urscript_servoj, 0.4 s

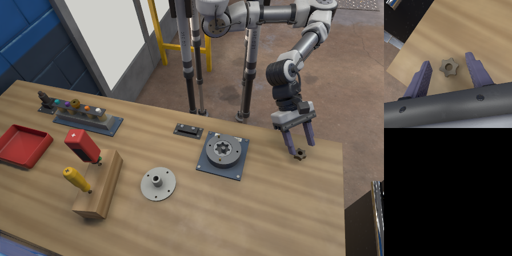R joints -100 89 88 131 128 74 -68, 666 287 52, 57 36 -74, 53 -85 0, 56. Torso joints 587. Base. Camera 1073 80 681, -57 -16 -80, -14 99 -10
servoj([-1.7493, 1.5520, 1.5352, 2.2871, 2.2413, 1.2878, -1.1808])
rq_move(126)
set_torso([0.587])
set_base([0.000, 0.000, 0.0000])

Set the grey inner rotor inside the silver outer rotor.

servoj([-1.7369, 1.5308, 1.5636, 2.2761, 2.2850, 1.3053, -1.2281])
rq_move(146)
set_base([0.000, 0.000, 0.0001])
